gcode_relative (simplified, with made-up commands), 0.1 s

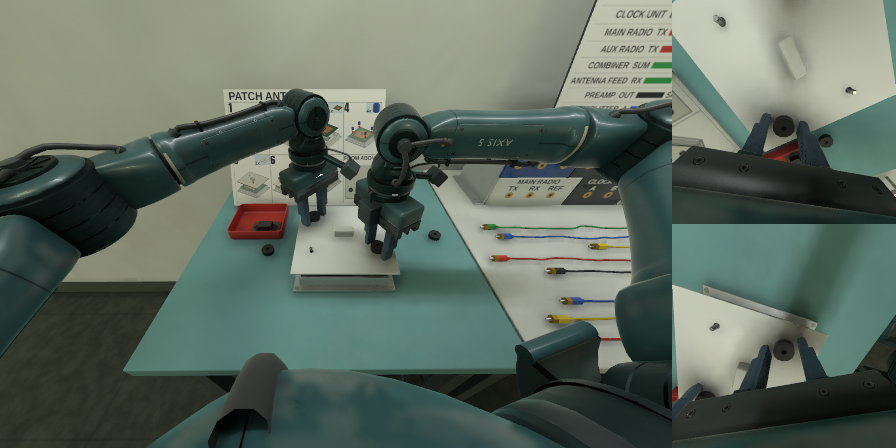R 365 -181 879, 0 0 -100, -96 -27 0, 38. L 488 -83 879, 0 0 -100, -53 85 0, 38. Base. Head -16 42. Camera 110 -23 1194, 71 -21 -67, -28 -96 0

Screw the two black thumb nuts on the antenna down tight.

T1 G91 G1 X-0.1 Y-0.7 Z0.2 A0.1 B-0.1 C12.7 S37.5
T2 G91 G1 X0.0 Y0.0 Z0.0 A0.0 B0.0 C12.6 S37.8
